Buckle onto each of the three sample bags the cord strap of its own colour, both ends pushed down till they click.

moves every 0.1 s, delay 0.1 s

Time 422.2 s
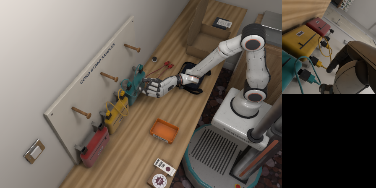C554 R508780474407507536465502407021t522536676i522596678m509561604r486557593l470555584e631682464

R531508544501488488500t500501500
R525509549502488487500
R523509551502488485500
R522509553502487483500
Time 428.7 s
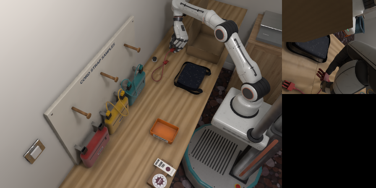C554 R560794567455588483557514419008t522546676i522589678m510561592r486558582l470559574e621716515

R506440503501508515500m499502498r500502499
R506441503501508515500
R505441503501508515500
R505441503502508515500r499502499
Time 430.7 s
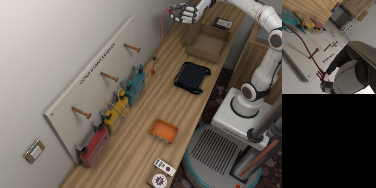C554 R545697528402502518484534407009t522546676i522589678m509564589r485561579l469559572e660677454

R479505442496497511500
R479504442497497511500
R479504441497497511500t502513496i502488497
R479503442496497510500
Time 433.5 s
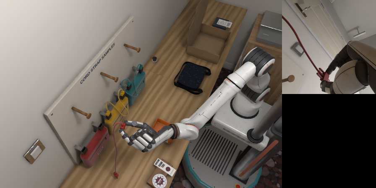C554 R485729373414465536461499408009t522546676i522589678m509564589r485561579l469559572e626688429

R476549526500504498500t501507498i501492498
R476543527500503499500t500509498i501490498
R485525517t501510497i502489497
R496509506t501512497i502488497
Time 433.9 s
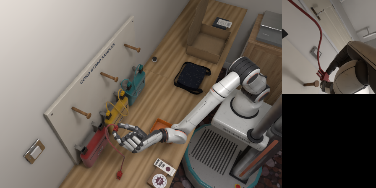C554 R475750383416466542455500411009t522546676i522589679m509564589r485561579l469559572e612697424

R502498500i502487496
Rt500508498i501491498
Rt500505499i500494499
Rm500500502r500499501l500500501
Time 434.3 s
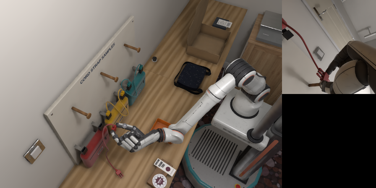C554 R474753384416466542455500411009t522546676i522589678m509564589r485561579l469559572e610698424

R501498501r500499502l501499502
Rm500500503
R502498502
hold
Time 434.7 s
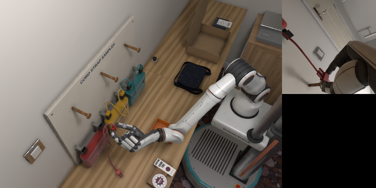C554 R474752385416467542455500411010t522546676i521590679m509563591r486560581l469558574e611698424

hold
hold
hold
hold
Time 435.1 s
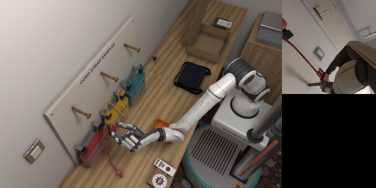C554 R474752385416467542455500411010t522546676i521590679m509563592r486560581l469558574e611698424

R499502503
R487516514500501500500
R475531527
R469539536t500507498i501492497
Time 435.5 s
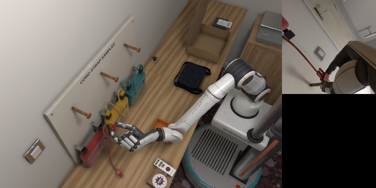C554 R472755387416467543455501411010t522546676i521590679m509563592r486560581l469558574e608700424

R470537538t500508498i501491497m500500499
R474531534500500500500t500510497i501490497m500500498r500501499l500501499
R480525527t501511497i502489497r500501498
R486518519t501512497i502488497
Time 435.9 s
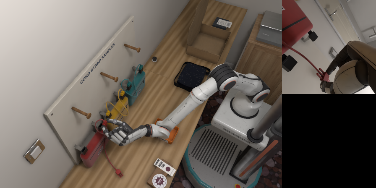C554 R458771402416467543454500411009t522545676i522589678m509563591r486560581l469559574e595711428

R491512513t501513497m500501499
R496505507t500509498i501491498l500500499
Rt500505499i500494499l501500500
Rm500499502r500500501l501500501
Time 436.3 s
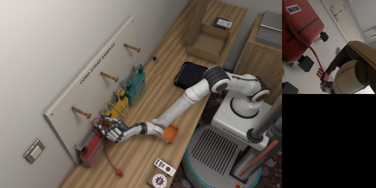C554 R453777408416467543454501411009t522546676i522589678m509564589r486561580l469559573e590716430

Rl501499502
Rm500499503r500499502
R501499501
R499501503501501501500
R496504504502502503500
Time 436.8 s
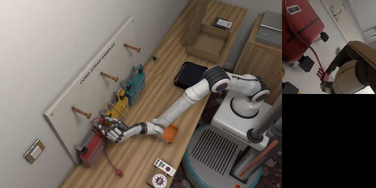C554 R453777408416467543454501411009t522546677i521590679m509563592r486560582l469558574e590716430

R496506504
R498506503
R500506502
R501506501
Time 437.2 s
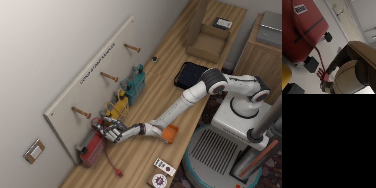C554 R452780409418464544452501412009t522546677i521590679m509563592r486560582l469558574e588720430

R501506501
R501505501
R501504500
R502503500
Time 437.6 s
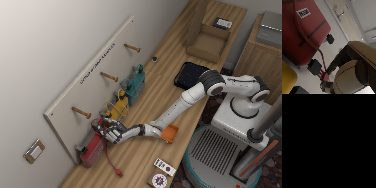C554 R451783409418464544453501412009t522546677i521590679m509563592r486560582l469558574e587722430

hold
hold
hold
hold
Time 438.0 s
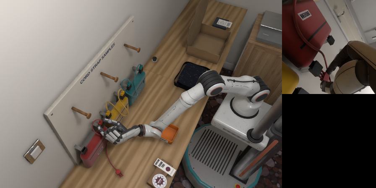C554 R451784409418464544453501412009t522546677i521590679m509563592r486560582l469558574e586723429

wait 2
R501500501t500509497i502489497l501500501
R502502501t500513496i502485495m500501500r500500499l501500500
R502506502t501513496m500501498r500501498l500501499
R502509502t501515496i503482495l500501498
R502512504t502518495i503479494
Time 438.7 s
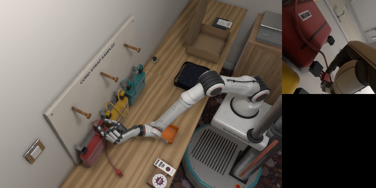C554 R451785409418463544453501412009t521547676i521590678m509564591r486560582l469558574e586724429

R502513504t504521493i504476492m500500499r499501499
R502512504t506523492i505473490
Rt508525491i505469489
R502510504500501498500t509526490i506468488r500500499
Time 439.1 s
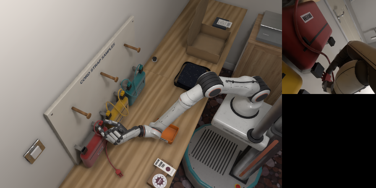C554 R452786409418462543453500412007t518548676i521590679m509564590r485561580l469559573e585725429

Rm500500499
R502509503t506524492i505470490
R501504502t505520494i504473491
R501499501t505518494i503476492
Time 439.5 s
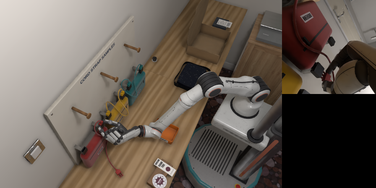C554 R452786409418462544453500412007t518549675i521590679m510564589r486561580l469559572e585725429

R501497501t505516495i503478493
R501496501t504515495i503480493
Rt503515496i503481494
Rt502514496
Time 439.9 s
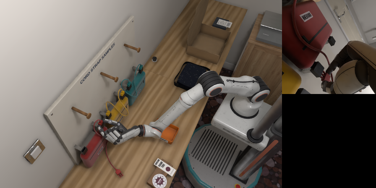C554 R451785410418464544452501412008t520547676i522589678m510564589r486561580l469559572e586724429

Rt502512497i503484496
Rt502514496i503483495
Rt502517495i503481494
R502500501t501518494i503479493
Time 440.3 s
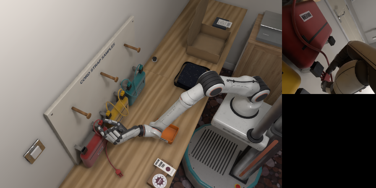C554 R451785410418464544452501412009t520547676i522590678m510564589r486561580l469559572e586724429

R502502502t501512497i502485496
R502504503t501510498i502488497l500500499
R503507504t501512497i502485496
R503509505t502514496i503482495l501500500
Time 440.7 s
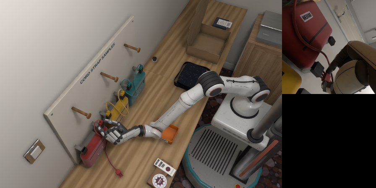C554 R452786410418463544453501412009t519547676i521591679m510564589r486561579l468559572e586724429

R503511506t503515495i504479493
R503511506t503516495i504476492
Rt504517494i505472491
Rt504516495i505472491
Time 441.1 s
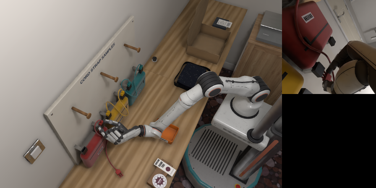C554 R452787410418462543453500412007t518550675i521593679m510564589r486561579l469559572e585725430

hold
R502508504t504519494i505468489
R501506504498501495500t505524491i507463486
R501503503497501492500t505525491
R501501503496501490500i506463486
R501502504495501489500
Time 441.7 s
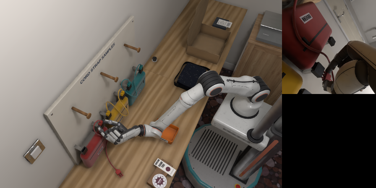C554 R452786410417467544453500412006t519551675i525592679m510564589r486561579l469559572e586723430

R501503504496501492500
R501505504
R501508504
R502509505
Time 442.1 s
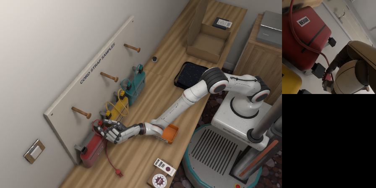C554 R451787410414477546453500412006t518551675i521592679m510564589r486561579l469559572e589718430

R502508505
hold
hold
hold
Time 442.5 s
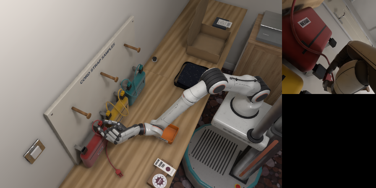C554 R451788410414477546453500412006t517551675i521592679m510564589r486561579l469559572e588719430

hold
R502502501t503513496i503481495
R502497498t501500500i500499500
R501494498499500497500t500499500i500501500
R500491499498500496500t500499500i500502500
R499485500496500493500t500499500i500502500
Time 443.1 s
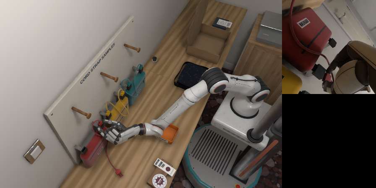C554 R451787410414480547452501412009t517548676i521593679m510564589r486561579l469559572e589718430

R498481500494500491500t499498500i499502500
R500486500496500494500t499497499i499503499
Rt500497500i500502500m500500501r500500501l500500501
Rt502496501i500498500m500500503r500500504l500499502
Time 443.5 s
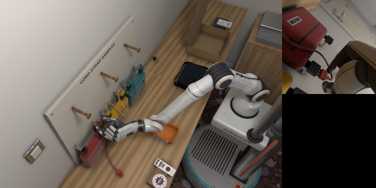C554 R450782410413491548452500412012t517546675i521596679m510564589r486561579l469559572e594711431

Rt503496501m500497510r500498505l501497507
R501498501499500499500t504500501i501493499m499498516r500496513l502496512
R500493501498500496500t502503501i501490499
R500488501496500494500t502503500
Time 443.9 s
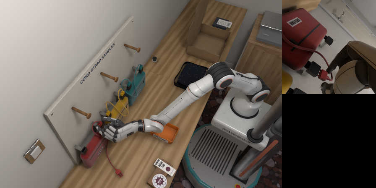C554 R450782410412492548452500412014t520542676i521594679m509561599r486558587l469556579e594710431

R500489501496500495500t501504500i500499499
R501494500t501504500i500503500
R501497500499500499500t500503500
Rt500504500
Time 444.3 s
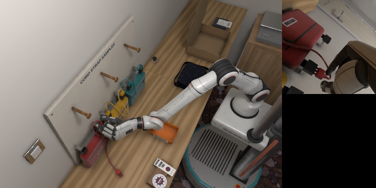C554 R449779410412500548452500412007t521547676i522588678m509562606r486557594l470555585e597707432

R501499501t500504500
Rt500504500
R501500500t500504500
R501502500t499504500
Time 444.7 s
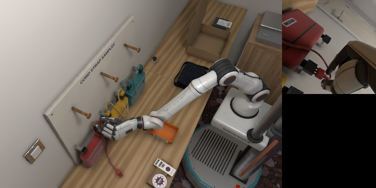C554 R449779410412500548452500412003t522552677i522589678m509562606r486557594l470555585e597707432

R502505501t500504500
R503507503t500504500
R503509503t501504500
R503511504t503505499i500494499m500500499l500501499
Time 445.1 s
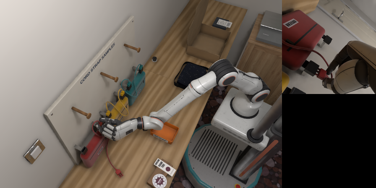C554 R449781410412500548452499412000t519555677i522589678m509562606r486557594l470555585e597707432

R503514504500500499500t505517493i502481494m500500496r500501497l500501497
R504517505t508528488i506469489m500499495r500500496l501500496
R504520506t508531486i506464486m500500495r500500496l501501496
R504523507m500500495r500500496l501501496
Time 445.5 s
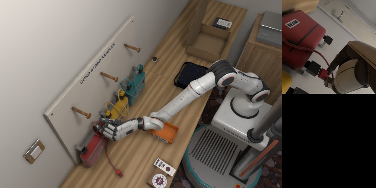C554 R450782411412498547453499412000t516560675i521590678m509562603r486557591l470556582e596708432

R505523506m500500496r500500496l501501496
Rm500500496r500501496
Rm500500496r500501496l500501497
Rm500500496r500501496l500501497
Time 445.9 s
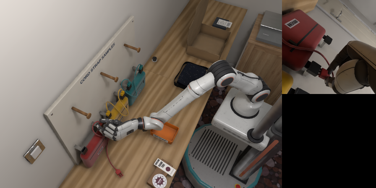C554 R450782411412497547453497412000t515562674i521590678m509562597r486557586l470557578e595709433

Rm500500496r500501496l500501497
R505524507m500500496r500501497l500501497
R505526507
R505528507m500501497r499502498l500501498
